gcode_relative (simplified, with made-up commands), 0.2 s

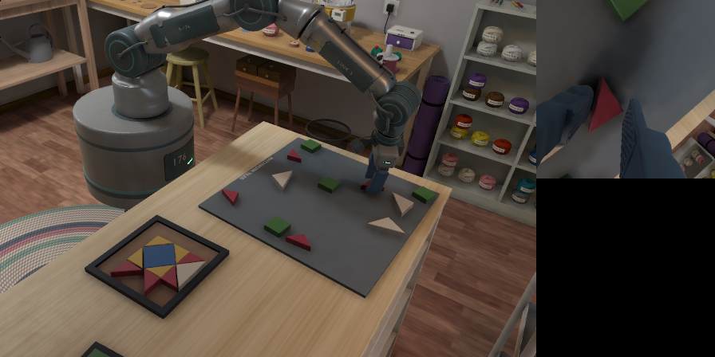R 714 66 34, -12 27 -96, -39 87 30, 34. Base. Camera 874 -935 676, -34 75 -57, 89 45 6

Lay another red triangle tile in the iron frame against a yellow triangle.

G91 G1 X0.6 Y0.4 Z-3.4
